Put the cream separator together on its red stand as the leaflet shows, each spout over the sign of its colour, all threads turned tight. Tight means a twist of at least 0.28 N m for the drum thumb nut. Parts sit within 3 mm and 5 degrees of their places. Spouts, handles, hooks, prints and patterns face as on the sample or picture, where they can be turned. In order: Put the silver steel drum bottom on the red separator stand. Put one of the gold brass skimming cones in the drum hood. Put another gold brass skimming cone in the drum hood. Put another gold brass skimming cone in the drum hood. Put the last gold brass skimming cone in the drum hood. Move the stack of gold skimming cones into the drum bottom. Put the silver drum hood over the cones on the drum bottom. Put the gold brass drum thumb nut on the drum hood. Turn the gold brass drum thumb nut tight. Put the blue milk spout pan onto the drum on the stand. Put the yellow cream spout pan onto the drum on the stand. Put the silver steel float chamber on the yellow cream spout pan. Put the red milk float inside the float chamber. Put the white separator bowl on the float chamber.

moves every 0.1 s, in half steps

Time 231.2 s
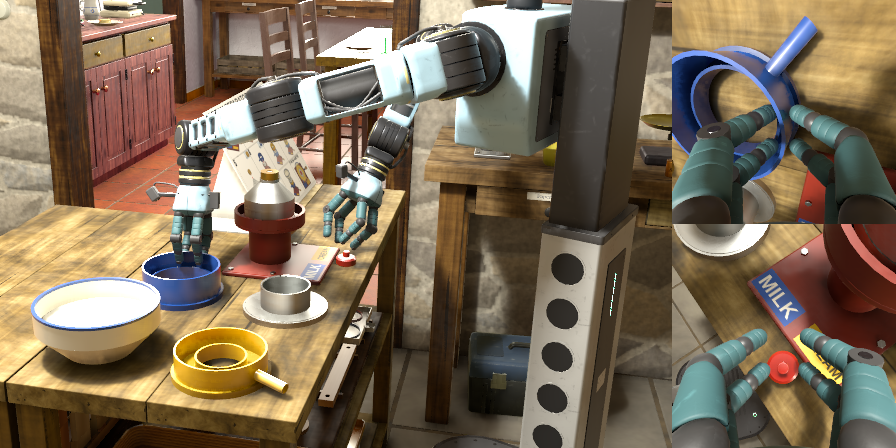C519 R507641644459584464433499574028t518477631i519522631m481522631r481478631e562558723 L436644622496597474513526596009t519512631i519487631m481488631r481513631e481564578

Lt500495500i500505500m500506500r500495500
Lt500495500i500505500m500506500r500495500
Lt500501500i500506500m500503500r500494500
Lt500494497i500510496m500510495r500490496
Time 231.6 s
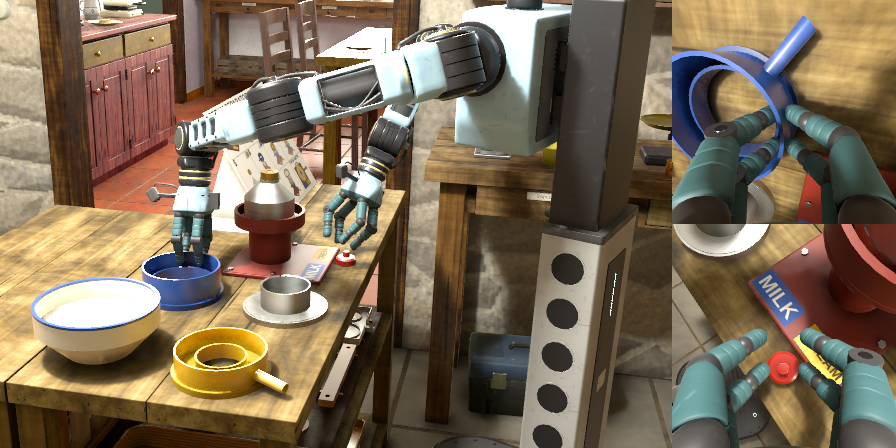C519 R507641644459584464433499574028t518477631i519522631m481522631r481478631e562558723 L436644622496597474513526596001t519509632i519491632m481491632r481509632e481564578

Lt500481489i500527483m500528482r500473483
Lt500471481i500539467m500540466r500460467
Lt500470479i500542462m500543461r500458462
Lt500472480m500542461
Li500541462
L504494501r500460464
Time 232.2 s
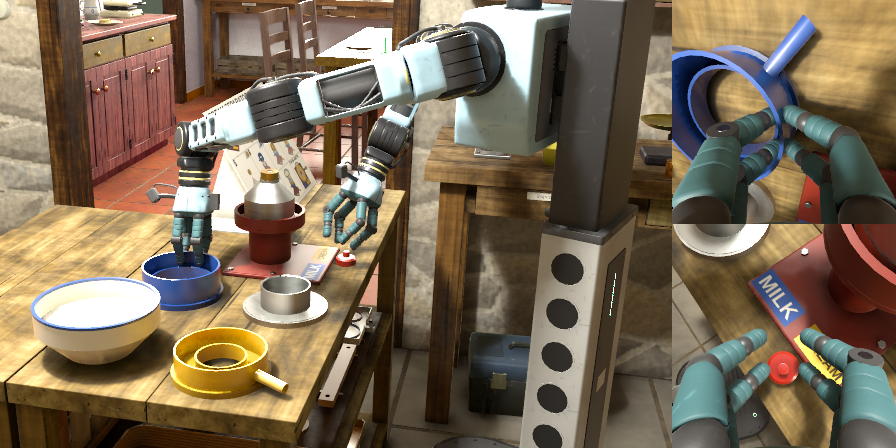C519 R507641644459584464433499574028t518477631i519522631m481522631r481478631e562558723 L436644622496597475513526596000t519505629i519493631m481493631r481506630e481565578

hold
L503490500
L503488500
L503484500
